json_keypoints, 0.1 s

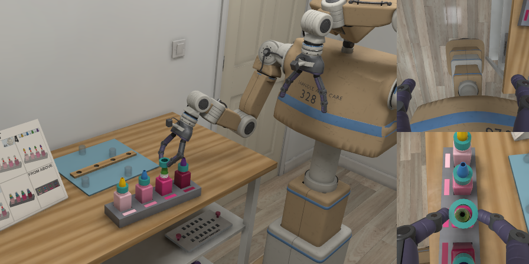R 489 -354 169, 54 -8 -84, -15 -99 0, 33, tips 0 -24 146, 0 25 146. L 283 19 469, 0 0 -100, 0 -100 0, 126, tips 0 75 146, 0 -74 147. Base. Camera 1457 680 973, -66 -61 -44, -70 71 7
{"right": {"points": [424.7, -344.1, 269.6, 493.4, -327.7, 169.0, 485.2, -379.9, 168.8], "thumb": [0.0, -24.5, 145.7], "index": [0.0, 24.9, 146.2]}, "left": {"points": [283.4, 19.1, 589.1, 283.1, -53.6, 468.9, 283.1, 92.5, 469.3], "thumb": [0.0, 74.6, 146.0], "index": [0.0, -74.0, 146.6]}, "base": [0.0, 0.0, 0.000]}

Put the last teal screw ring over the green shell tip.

{"right": {"points": [423.7, -344.1, 253.8, 491.3, -335.0, 153.2, 485.4, -372.6, 153.1], "thumb": [0.0, -16.3, 143.5], "index": [0.0, 13.3, 142.9]}, "left": {"points": [283.5, 19.2, 589.1, 283.2, -53.6, 469.0, 283.2, 92.5, 469.3]}, "base": [-0.1, 0.0, 0.000]}
